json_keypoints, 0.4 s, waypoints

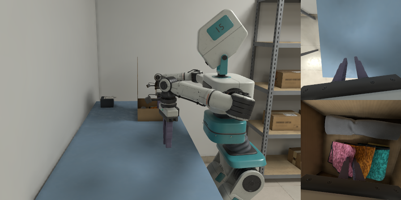R 372 -590 37, 0 24 -97, 2 -97 -24, 13. L 387 345 158, 0 0 -100, 20 -98 0, 28. Base. Camera 487 1413 611, -2 -97 -24, -100 2 0
{"right": {"points": [371.7, -619.2, 153.1, 371.2, -574.3, 40.6, 371.8, -606.3, 32.7]}, "left": {"points": [386.7, 344.9, 277.7, 391.6, 321.2, 157.8, 382.1, 368.6, 157.7]}, "base": [0.0, 0.0, 0.000]}

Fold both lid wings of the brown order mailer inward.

{"right": {"points": [371.9, -636.6, 167.8, 371.2, -588.2, 55.5, 371.7, -635.1, 45.5]}, "left": {"points": [386.8, 344.9, 277.8, 391.6, 321.1, 157.8, 382.2, 368.5, 157.7]}}
